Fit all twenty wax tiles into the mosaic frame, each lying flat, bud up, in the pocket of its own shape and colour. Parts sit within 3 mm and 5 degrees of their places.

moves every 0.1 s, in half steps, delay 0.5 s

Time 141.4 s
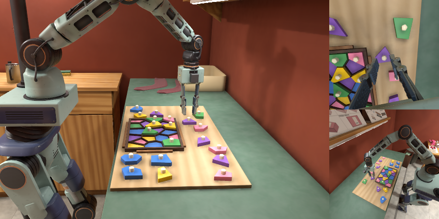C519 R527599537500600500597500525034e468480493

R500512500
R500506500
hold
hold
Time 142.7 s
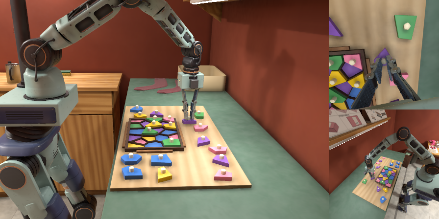C519 R527602537501600500597499524014e469482494

R464480472499588502500
R460486471500588500500
R461492469500588500500
R461496469499586502500
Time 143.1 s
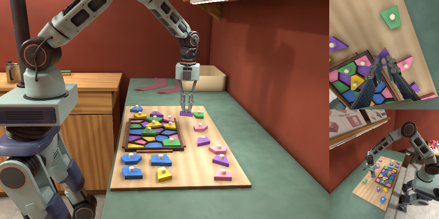C519 R523593533501600499595499470014e461472496

R461500469499588502500
R459500468500588500500
R459502468500586500500
R461504469500588500500e473482501
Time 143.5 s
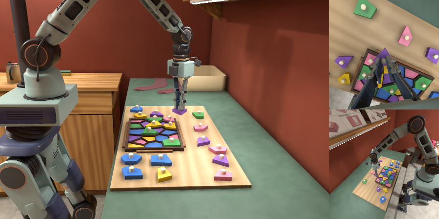C519 R514590527501600499556499417014e452464498

R460508471499588502500
R461514469499588502500
R464518472500584500500
R471522478500576500500
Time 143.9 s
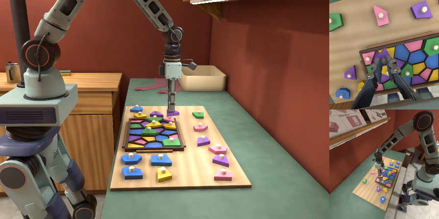C519 R504590519501600499485500401014e445459500

R479524484500562500500
R490524491500542500500
R497518495500524500500
R498510499
